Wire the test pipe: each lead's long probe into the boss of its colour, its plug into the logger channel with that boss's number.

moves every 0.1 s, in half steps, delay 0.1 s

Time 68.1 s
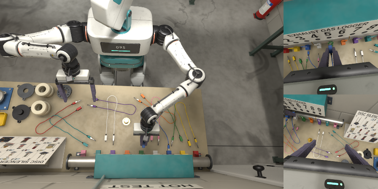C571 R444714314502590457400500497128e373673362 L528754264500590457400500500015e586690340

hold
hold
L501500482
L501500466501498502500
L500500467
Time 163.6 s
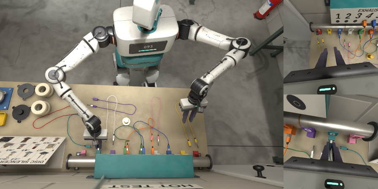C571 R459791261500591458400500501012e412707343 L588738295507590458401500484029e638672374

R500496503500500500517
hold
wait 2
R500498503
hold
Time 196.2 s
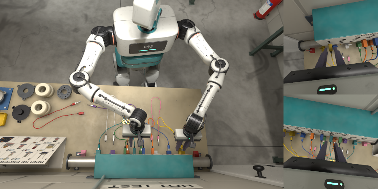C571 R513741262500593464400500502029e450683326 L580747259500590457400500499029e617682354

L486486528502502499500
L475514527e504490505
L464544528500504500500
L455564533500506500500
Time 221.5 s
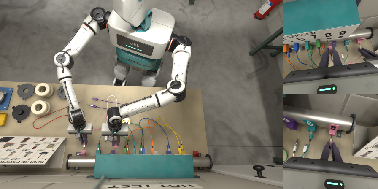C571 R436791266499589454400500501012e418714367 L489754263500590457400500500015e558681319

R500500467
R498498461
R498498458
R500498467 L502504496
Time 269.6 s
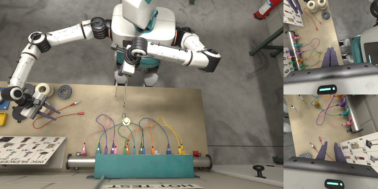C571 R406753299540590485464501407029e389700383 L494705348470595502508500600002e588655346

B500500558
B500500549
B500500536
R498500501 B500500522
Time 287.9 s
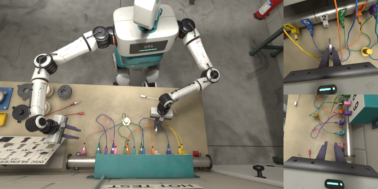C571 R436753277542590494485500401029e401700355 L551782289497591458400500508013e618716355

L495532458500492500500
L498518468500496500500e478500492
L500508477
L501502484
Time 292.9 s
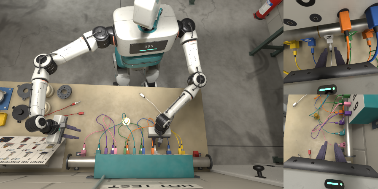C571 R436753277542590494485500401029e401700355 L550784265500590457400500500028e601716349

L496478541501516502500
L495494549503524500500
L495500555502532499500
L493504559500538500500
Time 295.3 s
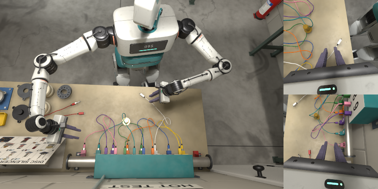C571 R436753277542590494485500401029e401700355 L542782341458591501501500600028e639715371

L483520536500520500500
L477524523500512500500
L480520510
L487516503
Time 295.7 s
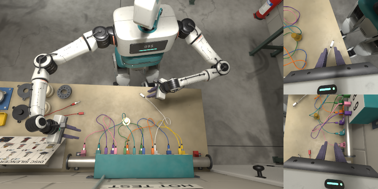C571 R436753277542590494485500401029e401700355 L538786350458591508518500598028e637719369

L492510499
L494506499
hold
hold
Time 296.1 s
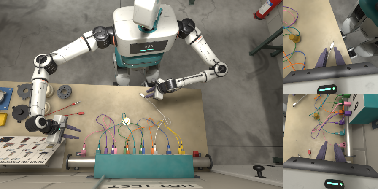C571 R436753277542590494485500401029e401700355 L536788350458591508518500598028e636720368

hold
L497506502500508500500
L492514503500518500500
L488522504503528500500
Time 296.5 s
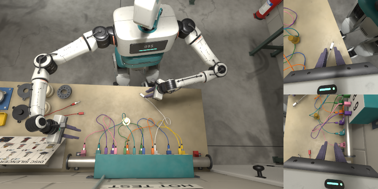C571 R436753277542590494485500401029e401700355 L536789350459591510524500597028e634720367

L485526507500536500500
L485528507500538500500
L485528507500536500500
L486530505500530500500e468508479
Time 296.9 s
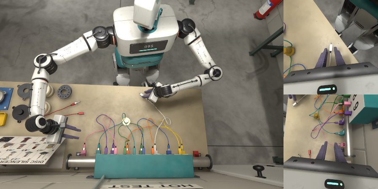C571 R436753277542590494485500401029e401700355 L532795352463590522550499587028e627724363

L489534506500524500500
L491536505500514500500
L495534504498506501500
L498522501
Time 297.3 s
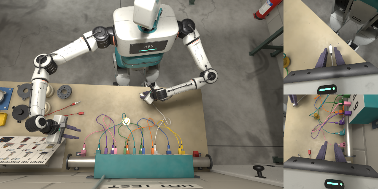C571 R436753277542590494485500401029e401701355 L530802353466590526560499580028e623726360

L500508500
hold
L500502500500500500471
hold
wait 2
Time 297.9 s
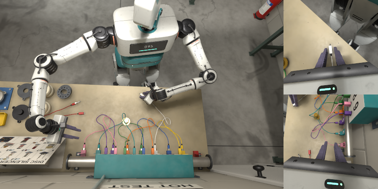C571 R436753277542590494485500401029e401701355 L530804353466590526561500579028e622727361

hold
hold
hold
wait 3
L499476498
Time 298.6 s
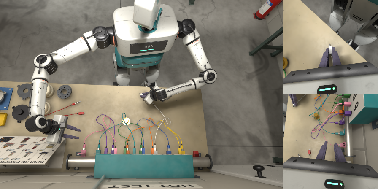C571 R436753277542590494485500401029e401701355 L531804353466590526561500579012e622727361

L499448498500498500500
L502422493499494498500
L507412487502488499500
L514420476503478500500e525454503
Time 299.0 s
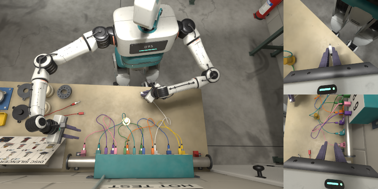C571 R436753277542590494485500401029e401701355 L531791352465591524558500582013e624723360

L520436464500470500500
L523446457500464500500
L523452457500464500500
L523454457500464500500
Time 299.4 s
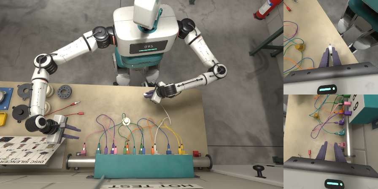C571 R436753277542590494485500401029e401700355 L536776343460591515534500594012e632713363

L524456459500462500500
L524456459500462500500
L523456457500464500500
L523456457500464500500
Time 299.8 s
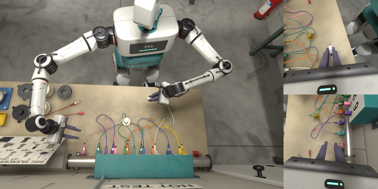C571 R436753277542590494485500401029e401700355 L540767335458590504509500600012e635709366

L524458456500464500500
L524458456500464500500e513472510
L524462456500462500500e508472507
L522470453500462500500e505476504
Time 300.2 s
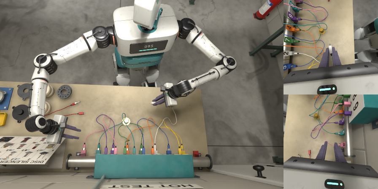C571 R436753277542590494485500401029e401700355 L546757324458590491477500597012e639702368

L522478453500464500500
L520484451500464500500
L519490450500462500500
L519498450500464500500
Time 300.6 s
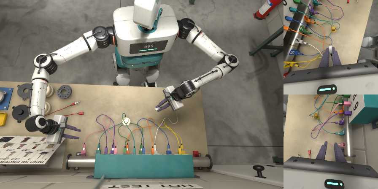C571 R436753277542590494485500401029e401700355 L551753313462590480451499587012e638699368

L521500448497464500500
L521500448497462500500
L520500447500462500500
L520500447500464500500
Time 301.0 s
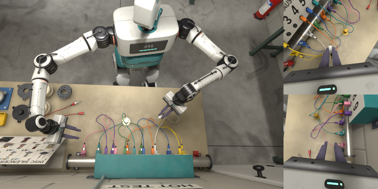C571 R436753277542590494485500401029e401700355 L554753303469590471431499572012e637698366

L521500448500464500500e485486487
L521500448499462498500e479486483
L521500448499462498500
L520500447498464501500
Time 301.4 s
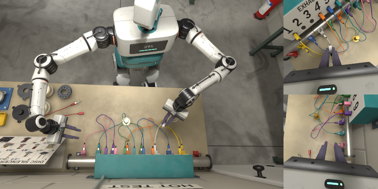C571 R436753277542590494485500401029e401701355 L559753291479590463413500550012e633696363

L520500447498464501500
L521502448500462500500
L519500450499464498500
L518500451499466498500
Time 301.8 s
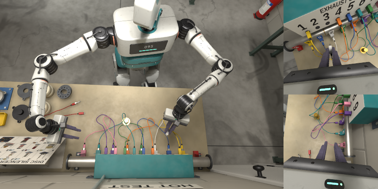C571 R436753277542590494485500401029e401701355 L563753279489590459403499523012e627696358

L517500454500468500500
L514502456498476501500e467494480
L508504461497484500500
L504504469499492498500
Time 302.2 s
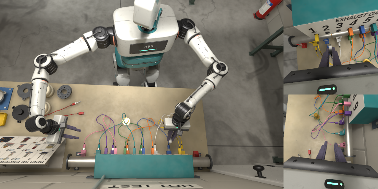C571 R436753277542590494485500401029e401701355 L566753269499590457400499502013e619695354

L502504476
L501502484
L500500490498500501500
L499500496
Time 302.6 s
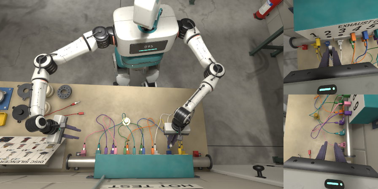C571 R436753277542590494485500401029e401700355 L567754264500590457400500500013e615696352

hold
hold
hold
L501498489507500499500
L500498480514500499500
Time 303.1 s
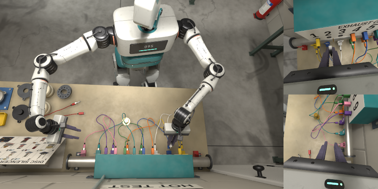C571 R436753277542590494485500401029e401700355 L567754264500590457400500500013e615696352

L497498477514500499500
L498498478510500500500
L499498483
L499500483
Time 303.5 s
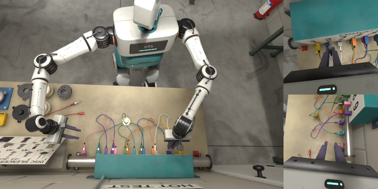C571 R436753277542590494485500401029e401700355 L566754259500594466400500500012e604695348

L501500482
L501500482
L500500480
L500500480
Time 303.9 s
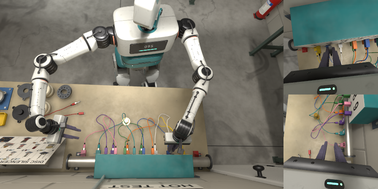C571 R436753277542590494485500401029e401700355 L567754256500594467400500500012e598695347

L500500480
hold
L499500483494500499500
hold
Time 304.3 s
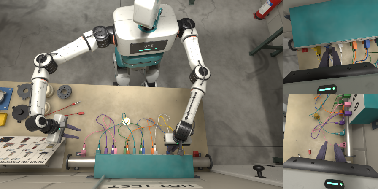C571 R436753278542590494485500401029e401700355 L567754256500595468400500500012e594695346

L500500480
L500500477
L499500476
hold
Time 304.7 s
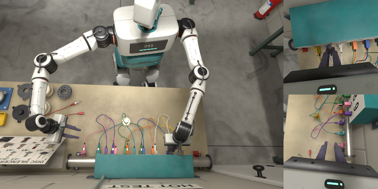C571 R436753278542590493485500401029e401700355 L567754256501595469400501500013e593695346

hold
L501500484
L499500493
L499500498
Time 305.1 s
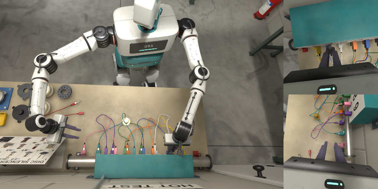C571 R436753277542590494485500401029e401700355 L567754256501595468400501500012e596695346

L498500504
hold
hold
hold
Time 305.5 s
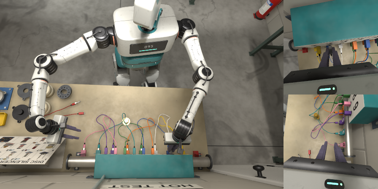C571 R436753277542590494485500401029e401700355 L567754256500594466400500500012e599696346

L498498504501500502516
hold
hold
hold
hold
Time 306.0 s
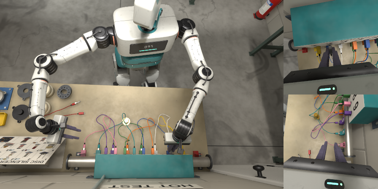C571 R436753277542590494485500401029e401700355 L567754256500594466400500500014e599696347

hold
R495504506500498500500
R484512522500492500500 L501496502
R472522539500486500500 L500490503
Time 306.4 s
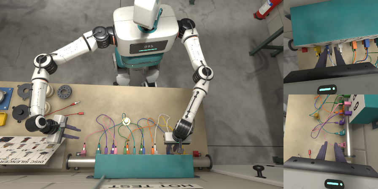C571 R435754278542590494486500401029e400701357 L566754256500594466400500500028e599696347

R459532555500482500500 L500488503
R452538568500478500500 L499488506
R446542574500474500500 L499488506
R446544577500472500500 L501486504
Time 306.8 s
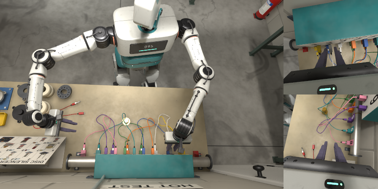C571 R426761291543590500501500400029e394702367 L566751257500594466400500500028e600694347

R444544579501472502500 L501486507
R444544579501474502500 L501484507e508486504
R444544579500474500500 L501482507e508484504
R443544577500472500500 L499484508
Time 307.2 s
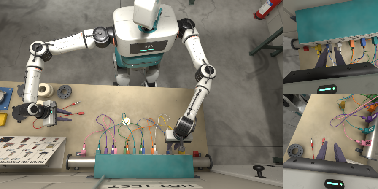C571 R415769307542591508519500402029e391702376 L567748258500594466400500500028e601693347

R446542574501472502500 L499486508
R452540568501476502500 L501488507
R460534559500480500500 L501488507
R476532547500486500500 L499488506
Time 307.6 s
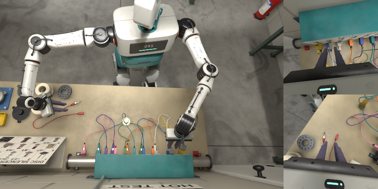C571 R403779325539591517540500408029e389699385 L566745260500594466400500500028e604690348

R496534534500490500500 L499488506
R509530521e498504507 L499490506
R514520512e498504504 L501492504
R511512507e498502501 L501494504
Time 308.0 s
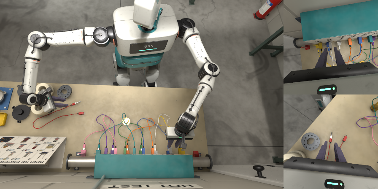C571 R402786331538590519546499411029e388699387 L566742261500594466400500500028e604690348

R507508502e499500498 L501494504
R504506502e499502498 L501496504
Re499502498 L500496503
hold
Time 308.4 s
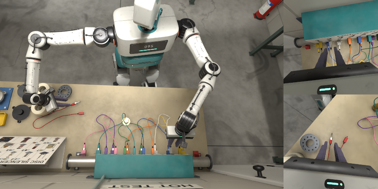C571 R404788332538590519546500411029e388699388 L567741262500594466400500500028e605689349

L498498501
hold
hold
hold
R508520504
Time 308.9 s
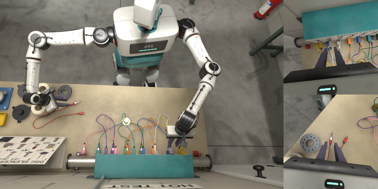C571 R404788332538590519545500411029e388699388 L566741263500594466400500500028e605689349

R516542508501502502500
R522558508501504502500
R519560508500504500500
R512550506
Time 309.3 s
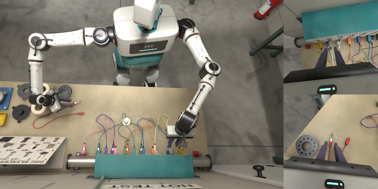C571 R407797334538591519544500410029e389700386 L566741263500594466400500500028e605689349

R505536504500502500500
R503520500
hold
hold
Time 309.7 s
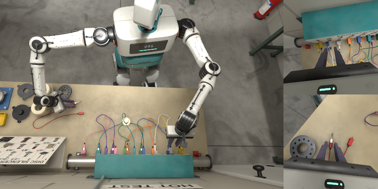C571 R408804334538591519543501410030e389701384 L566741263500594466400500500028e605689349

R500502500500500500470
hold
hold
hold
hold
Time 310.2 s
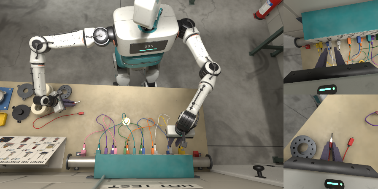C571 R408804335538591519543501410012e389701384 L566741263500594466400500500028e605689349

hold
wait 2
R512478493499502498500
R523454490499504498500
R527432489500506500500
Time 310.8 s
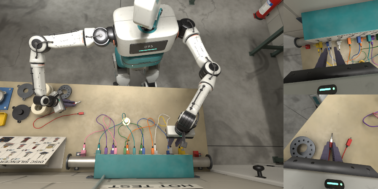C571 R411799333539591518541500409012e389700386 L566741262500594466400500500028e605689349

R536420487500506500500
R551426488500508500500
R568442490500510500500
R583462489500512500500
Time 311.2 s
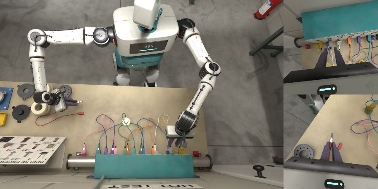C571 R420785331539591515536500407012e388698390 L566741263500594466400500500028e605689349

R595478492500514500500
R602488494500516500500
R605488495500516500500
R605488495500516500500
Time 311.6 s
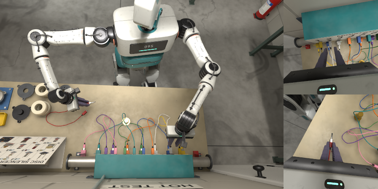C571 R440780329539591511526501403012e388698389 L566741263500594466400500500028e605689349

R606490493500516500500
R606494496500516500500
R605498502500520500500
R604506510500526500500
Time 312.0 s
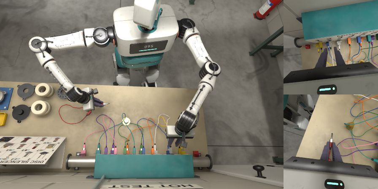C571 R464779328539592506514501401012e390701381 L566741263500594466400500500028e605689349

R601516516499532498500e518516448
R600524521500536497500
R600524521500536497500
R598526525500536497500
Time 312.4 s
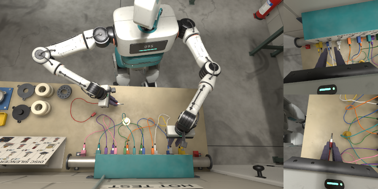C571 R489784332539592495487500401012e396707365 L566741263500594466400500500028e605689349

R600524524500536497500
R598524522500536497500
R597524521500538497500
R592522517500538497500e596564428
